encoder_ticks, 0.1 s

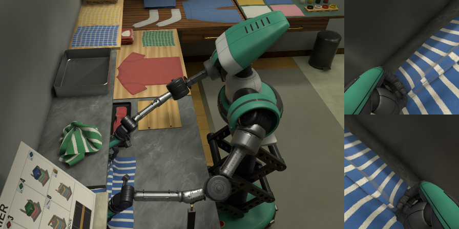R joints 66 0 -64 54 24 -62 46, 661 55 35, 1 0 -100, 99 13 1, 0, tips 16 43 121, 21 57 124, 4 57 124, -12 55 122, -27 57 110. L joints 51 45 -37 65 56 -53 -1, 661 385 34, 1 0 -100, -99 10 -1, 0, tips 15 -43 121, 20 -57 124, 4 -57 124, -13 -55 122, -27 -56 109. Torso joints 248. Base. Camera 440 1083 1210, -6 -75 -66, -100 8 0
2803,2053,1322,2667,2327,1344,2569,0,16,43,121,21,57,124,4,57,124,-12,55,122,-27,57,110,2632,2559,1625,2785,2687,1450,2036,0,15,-43,121,20,-57,124,4,-57,124,-13,-55,122,-27,-56,109,248,0,0,2048

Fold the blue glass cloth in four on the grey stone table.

2810,2061,1314,2682,2338,1335,2573,0,16,47,120,21,52,123,4,56,124,-12,55,122,-27,57,110,2636,2562,1626,2792,2688,1436,2038,0,16,-48,120,20,-52,123,4,-57,124,-13,-55,122,-27,-56,109,248,0,0,2048
